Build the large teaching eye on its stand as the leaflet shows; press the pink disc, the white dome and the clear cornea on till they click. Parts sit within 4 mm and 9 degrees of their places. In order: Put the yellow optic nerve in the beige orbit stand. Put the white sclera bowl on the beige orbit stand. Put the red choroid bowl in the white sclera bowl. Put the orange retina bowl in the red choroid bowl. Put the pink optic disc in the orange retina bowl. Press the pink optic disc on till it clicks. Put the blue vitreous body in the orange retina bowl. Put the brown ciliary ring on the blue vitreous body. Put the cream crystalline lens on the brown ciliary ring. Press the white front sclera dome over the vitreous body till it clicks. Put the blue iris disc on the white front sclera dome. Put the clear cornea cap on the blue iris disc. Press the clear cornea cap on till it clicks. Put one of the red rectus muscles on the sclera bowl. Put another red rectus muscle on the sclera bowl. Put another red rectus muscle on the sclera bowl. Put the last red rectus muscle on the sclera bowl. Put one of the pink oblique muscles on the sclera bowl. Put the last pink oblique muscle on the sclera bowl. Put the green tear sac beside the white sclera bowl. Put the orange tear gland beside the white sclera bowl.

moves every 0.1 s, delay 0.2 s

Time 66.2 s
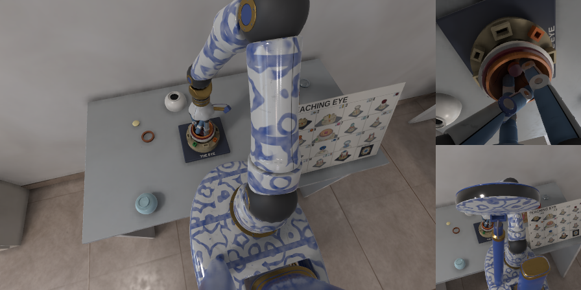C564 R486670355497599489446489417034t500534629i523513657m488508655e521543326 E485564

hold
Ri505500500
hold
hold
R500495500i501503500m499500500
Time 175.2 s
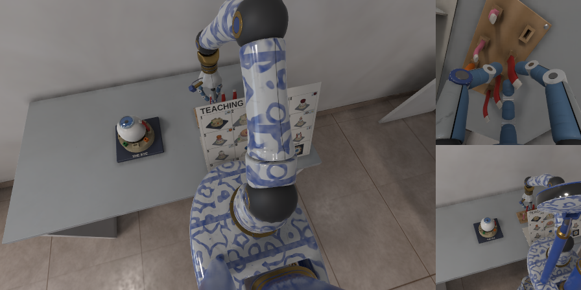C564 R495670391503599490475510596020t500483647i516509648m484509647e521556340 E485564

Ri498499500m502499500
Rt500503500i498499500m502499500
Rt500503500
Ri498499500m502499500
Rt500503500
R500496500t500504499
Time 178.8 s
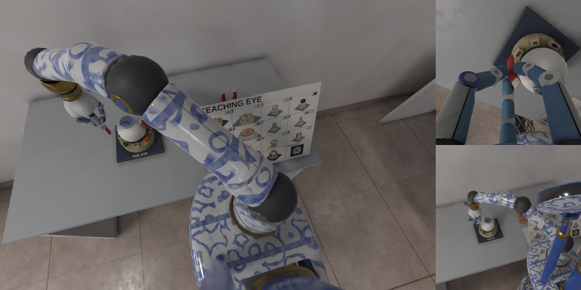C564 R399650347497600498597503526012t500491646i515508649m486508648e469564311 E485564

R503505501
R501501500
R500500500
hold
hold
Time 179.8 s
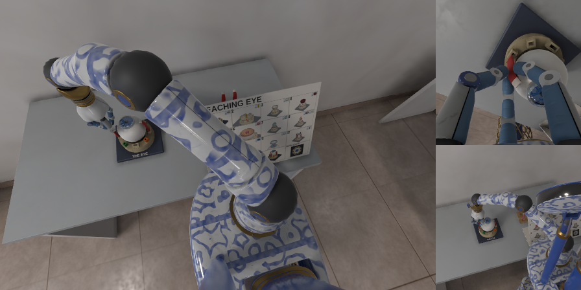C564 R402655348495600500596504528012t500491646i515508649m486508648e471562312 E485564

R501501500501499500500
R500503500
R500504500
R500504500
R501505500
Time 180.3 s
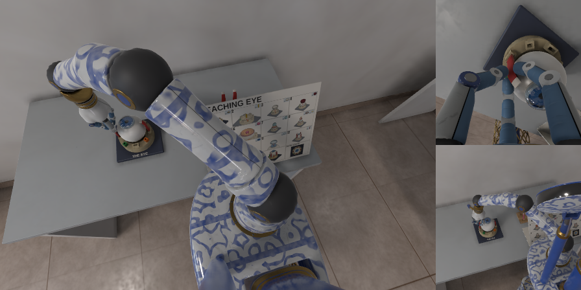C564 R403657349494600503595505530012t500491646i515508649m486508648e472561311 E485564

R501506500
R501505500
R500503500
hold
hold
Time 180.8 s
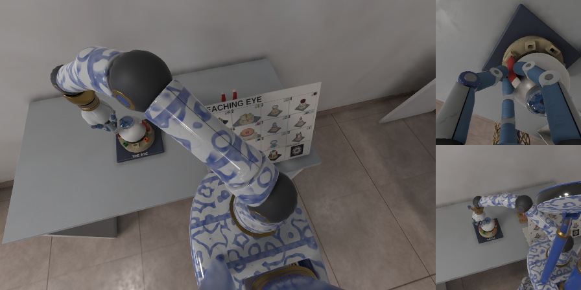C564 R403659349494600503595505530012t500491646i515508649m486508648e471562312 E485564

R500500500
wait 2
Ri499500500m501500500
Ri499500500m501500500
Rt500499500i501501500m499501500
Rt500498500i502501500m498501500
Rt500497500m497501500
Rt500496500i503501499m497502499
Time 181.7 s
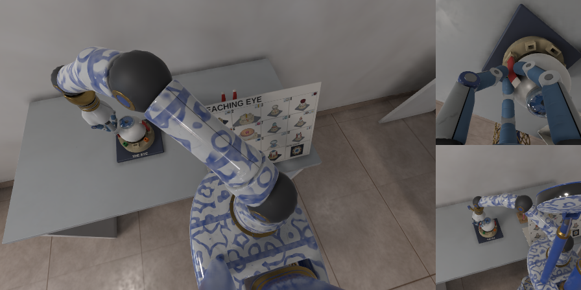C564 R403660349494600503595505530012t500491646i515508649m485508648e471562312 E485564

Rt500491500i504503498m495503499
Ri502502498m498502499
Rt500494500i501501499m500501499
Ri499499499
hold
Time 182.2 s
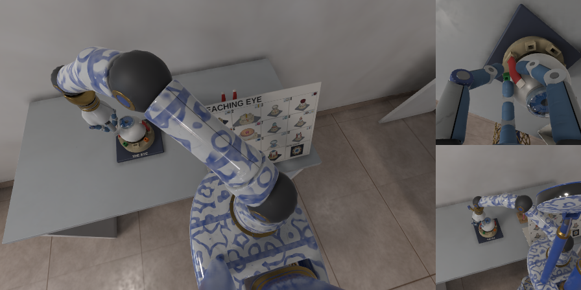C564 R403660349494600503595505530024t500483646i518511647m481511647e471562312 E485564

R499500500
Rm501499500
R499500500
R497498499
R495494498
R491488497
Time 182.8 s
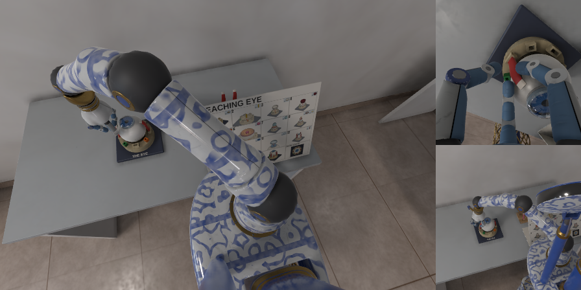C564 R402660349494600503595505530024t500480646i518510647m482510647e471562312 E485564

R486480496
R492472497500498500500
R509462501500494499500
R532463507499488499500
R550475511499482499500
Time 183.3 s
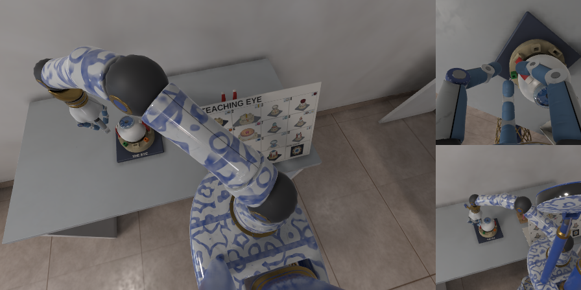C564 R398652347494600503595505531024t500480646i518510647m483510647e470562310 E485564

R559490513498479498500
R562499513498478498500
R563505514498477498500
R563508515499477498500
R561509517498478498500
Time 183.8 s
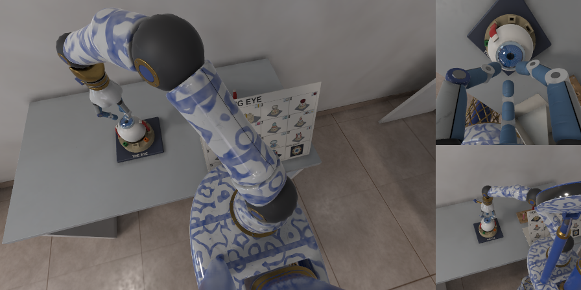C564 R422641352495600500581504558024t500480646i518510647m483510647e487547311 E485564

R560509519498478499500
R559509522498477499500
R558509524498477499500
R557510527498477499500e527501516
R556509530498477499500
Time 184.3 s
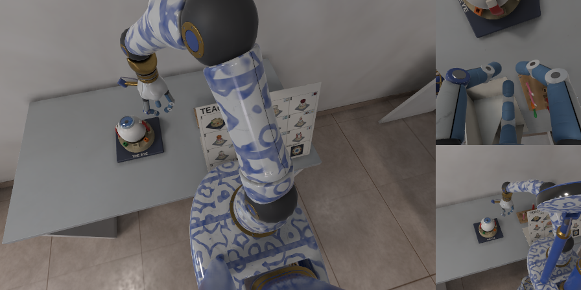C564 R453646361497600497552504586024t500480646i518510647m483510647e504540314 E485564

R555509532498477499500
R553509533498478500500
R552509535498478500500
R551510536498478500500
R548514534498479500500
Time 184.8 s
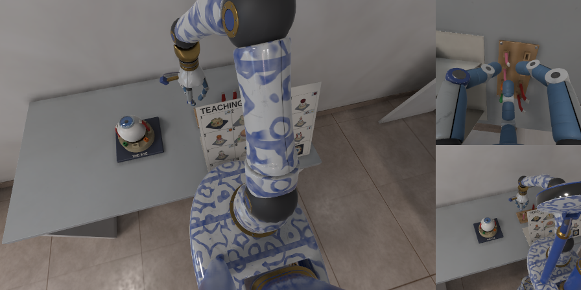C564 R482650377500600493513507599024t500480646i518510647m483510647e517542324 E485564

R543518531499481500500
R533520523499485500500
R519520514499491500500
R508515506500496500500
R503507502
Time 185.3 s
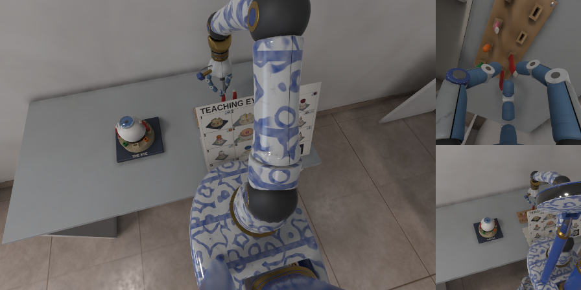C564 R506658393502599490479511597024t500480646i518510647m483510647e527551335 E485564

R501501500
hold
hold
R499507499t500498500i501501500m498501500
R499514498
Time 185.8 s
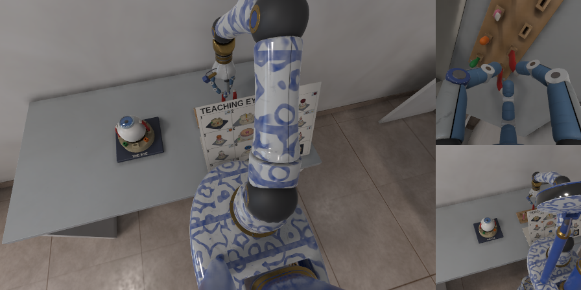C564 R508662395502599490475511596024t500480646i518510647m483510647e528553338 E485564

R499518498t500498500
R500517499
R500510500
R500504500
hold
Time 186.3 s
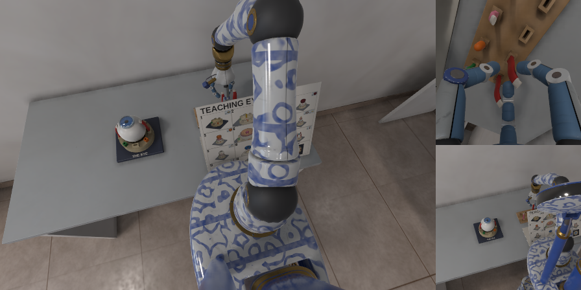C564 R508669394502599489475511596028t500478646i519511647m481511647e527556340 E485564

hold
Rt500502501i498499501m502499501
hold
hold
Rt500503500i498499500m502499500
Rt500503500i498499500m502499500
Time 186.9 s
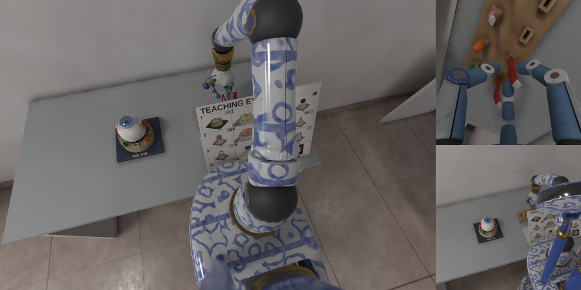C564 R508670394502599490476511596024t500480647i517510648m482510648e527556341 E485564

Rm502499500
Rt500503500i498499500m502499500
Rt500503500i498499500m502499500
Ri498499500m502499500
Rt500503500i498499500m502499500
Rt500503500
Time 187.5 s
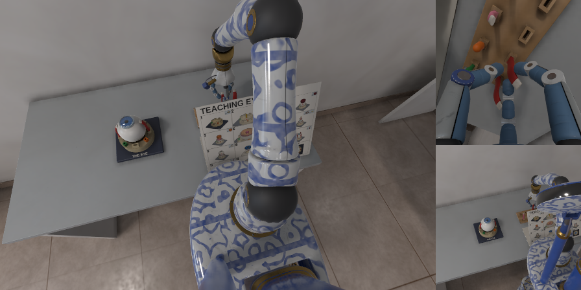C564 R508670394502599490476511596018t500484647i515509648m485509648e527556341 E485564

Ri498499500m502499500
R500499500t500503500
R500495500t500504499
R500491500
R501488500m502500500
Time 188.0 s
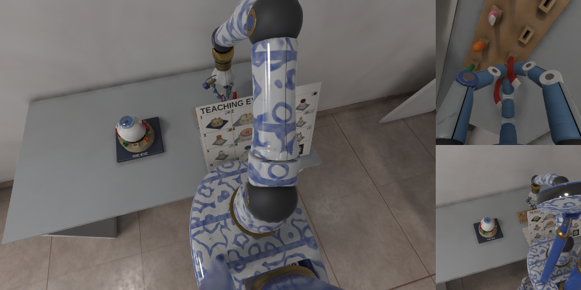C564 R508669394502599490476511596014t500489647i514508648m485508648e527556341 E485564

R500486500
R494478500
R486470500
R472464496501499500500
R460464490
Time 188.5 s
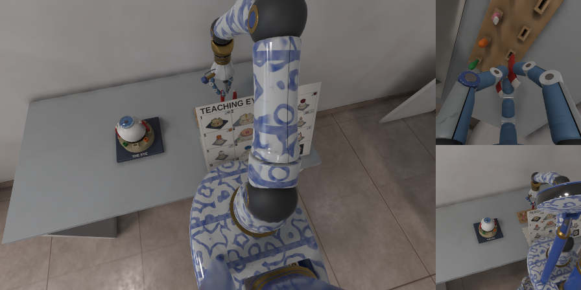C564 R506661394502599490476510596012t500491646i514508648m485508649e527553338 E485564

R453471476501500500500e486484481
R452480463
R453487455
R455490451501500501500
R457493449
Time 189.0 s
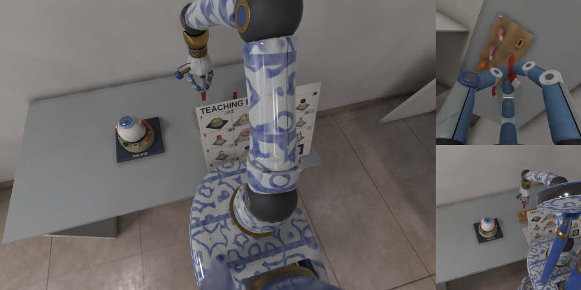C564 R485646383503600492475509596012t500491646i514508648m485508649e520545328 E485564

R458494448
R457495449500500500500
R457494449501500500500
R457494449
R457495449500500501500
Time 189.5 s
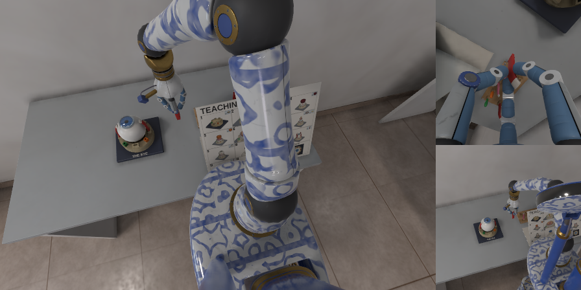C564 R462643356502600494475507597012t500491646i514508648m485508649e512538315 E485564

R454495452500500501500
R451496457501500501500
R445499469
R443505483
R457519501500500501500
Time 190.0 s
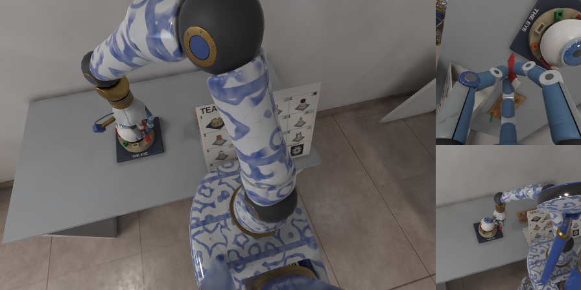C564 R438641332502600496475505597012t500491646i514508648m485508649e503537307 E485564

R476531514
R490533518
R496527517
R499515510
R501506504
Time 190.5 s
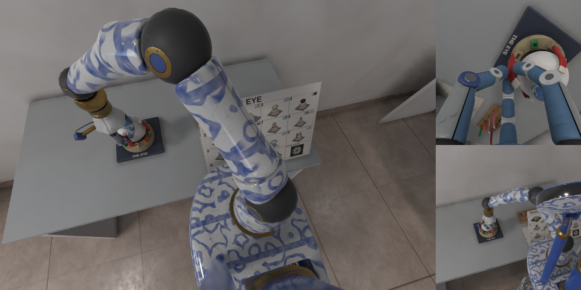C564 R421652334502600495475505597012t500491646i514508648m485508649e488548314 E485564

R501501501501500500500
hold
hold
hold
R500501503
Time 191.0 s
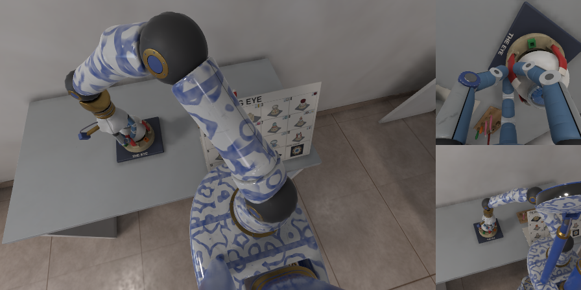C564 R421655336501600496475504597012t500491646i514508648m485508649e486550316 E485564

R499502505500501500500
hold
R500501501
R500502500
R500503500
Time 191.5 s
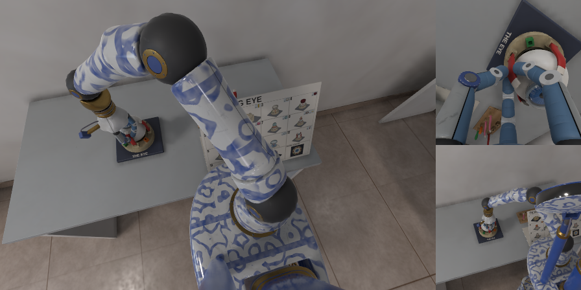C564 R421656337501600496476504597012t500491646i514508648m485508649e486551316 E485564

R500504501
R501505500
R501506500
R500506500
R500504500
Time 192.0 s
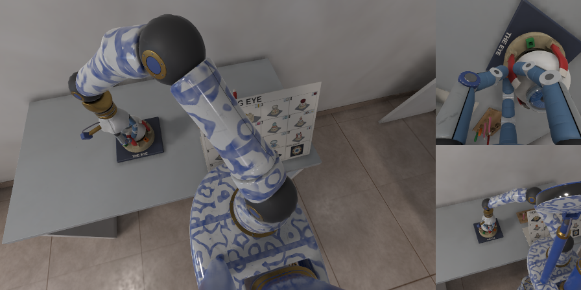C564 R421658338501600496476504597012t500491646i514508648m485508649e485552317 E485564

hold
R500500500
hold
hold
hold
